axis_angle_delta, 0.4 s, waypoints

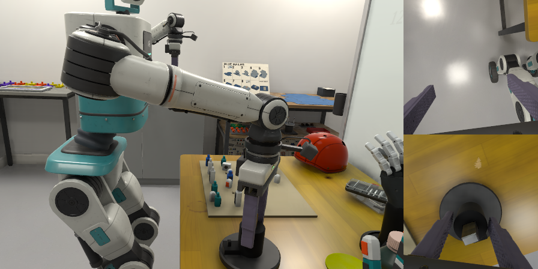R 419 -459 65, 0 0 -100, -49 -87 0, 62. L 220 380 275, 0 0 -100, 0 -100 0, 128. Base. Camera 265 -973 432, 7 95 -29, 100 -5 5

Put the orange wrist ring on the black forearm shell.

right position: 0.3 1.1 6.7
left position: 0.0 0.0 0.0
base: 0.0 0.0 0.0
